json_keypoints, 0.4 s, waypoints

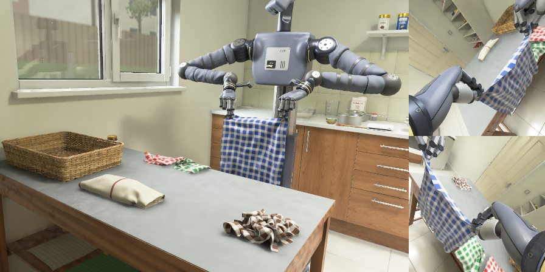R 387 -118 259, 19 8 -98, 90 38 21, 0, tips 16 42 124, 25 52 126, 7 53 127, -10 43 56, -22 42 51. L 405 140 281, 18 -10 -98, -84 51 -21, 0, tips 13 -44 124, 24 -47 125, 6 -51 126, -10 -43 56, -22 -42 51. Base. Camera 1706 513 463, -85 -49 -21, -51 86 4
{"right": {"points": [363.5, -127.7, 376.6, 377.6, -121.9, 257.1, 395.6, -114.3, 261.3], "thumb": [16.0, 42.4, 124.2], "index": [24.9, 51.6, 126.2], "middle": [7.1, 52.9, 127.3], "ring": [-9.7, 43.1, 55.8], "little": [-21.9, 41.8, 50.9]}, "left": {"points": [383.8, 152.5, 398.8, 396.9, 145.3, 279.3, 413.6, 135.2, 283.4], "thumb": [12.6, -43.9, 123.9], "index": [24.0, -47.1, 124.7], "middle": [5.7, -51.4, 126.1], "ring": [-10.1, -42.8, 55.9], "little": [-21.9, -41.5, 51.2]}, "base": [0.0, 0.0, 0.000]}

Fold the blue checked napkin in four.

{"right": {"points": [364.0, -128.6, 341.5, 377.9, -122.8, 222.1, 396.0, -115.2, 226.2], "thumb": [20.3, 79.9, 102.7], "index": [16.8, 28.6, 114.8], "middle": [4.6, 32.2, 112.9], "ring": [-9.8, 43.4, 55.6], "little": [-21.3, 41.0, 51.2]}, "left": {"points": [383.5, 153.1, 363.5, 396.6, 146.1, 244.0, 413.3, 136.0, 248.1], "thumb": [20.6, -80.3, 102.5], "index": [16.8, -29.1, 115.0], "middle": [4.4, -31.6, 113.7], "ring": [-10.6, -42.3, 56.3], "little": [-21.5, -41.5, 51.2]}}
